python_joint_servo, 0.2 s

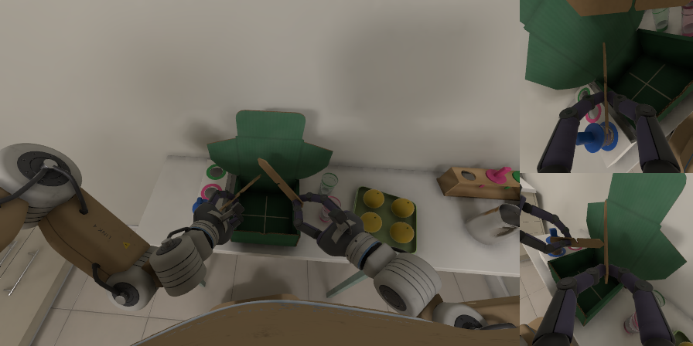R joints 7 45 -88 140 62 -30 77, 317 -134 1065, 83 43 -34, 52 -83 21, 0, tips 0 -7 146, 0 7 146. L joints 72 3 -146 116 74 -81 108, 370 17 1017, 75 -35 -56, -65 -55 -52, 0, tips 0 7 146, 0 -7 146. Torso joints 656. Base. Head -8 54. Camera 87 -12 1516, 58 -8 -81, -14 -99 0
right.servo_j([0.123, 0.783, -1.529, 2.439, 1.075, -0.526, 1.337])
right.gripper.move(0.000)
right.move_thumb(0.000, -0.007, 0.146)
right.move_index(0.000, 0.007, 0.146)
left.servo_j([1.257, 0.046, -2.540, 2.020, 1.300, -1.409, 1.891])
left.gripper.move(0.000)
left.move_thumb(0.000, 0.007, 0.146)
left.move_index(0.000, -0.007, 0.146)
torso.move(0.656)
base.move(0.000, 0.000, 0.000)
head.move(-0.138, 0.942)

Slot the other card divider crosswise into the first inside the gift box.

right.servo_j([0.067, 0.529, -1.503, 2.332, 1.156, -0.523, 1.156])
right.move_thumb(0.000, 0.005, 0.139)
right.move_index(0.000, -0.011, 0.137)
left.servo_j([1.254, 0.047, -2.535, 2.019, 1.296, -1.409, 1.889])
left.move_thumb(0.000, -0.006, 0.140)
left.move_index(0.000, 0.011, 0.137)
